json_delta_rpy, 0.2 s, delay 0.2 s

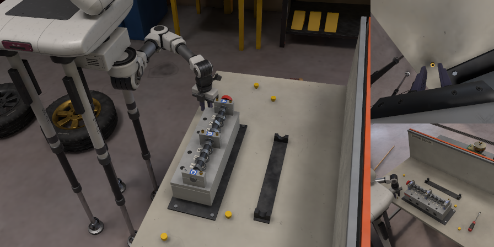R 529 143 854, 0 0 -100, 97 -26 0, 28. Base. Camera 1005 -1088 1997, -32 66 -68, 93 34 -11

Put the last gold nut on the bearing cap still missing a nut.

{"arm": {"position": {"x": -0.3, "y": 0.4, "z": -7.7}, "rotation": {"roll": 0.0, "pitch": 0.0, "yaw": 0.8}}}
